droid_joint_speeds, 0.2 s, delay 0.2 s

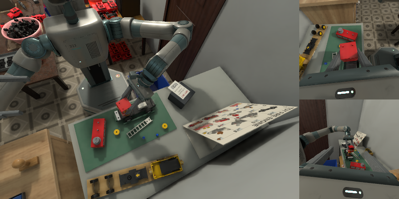R joints 48 54 11 120 -57 75 -8, 463 -269 1094, 30 94 -13, 95 -31 -3, 128. L joints 110 43 -93 103 -57 59 -24, 601 60 936, 9 -65 -75, -99 -14 0, 58. Torso joints 448. Base. Camera 866 8 1556, -36 27 -90, 46 88 8

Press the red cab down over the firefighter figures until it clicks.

[0.00, 0.00, 0.00, 0.00, 0.00, 0.00, 0.00, 0.00, -0.06, -0.02, 0.03, -0.05, 0.05, 0.08, -0.16, 0.63, 0.000, 0.000, 0.000, 0.00]
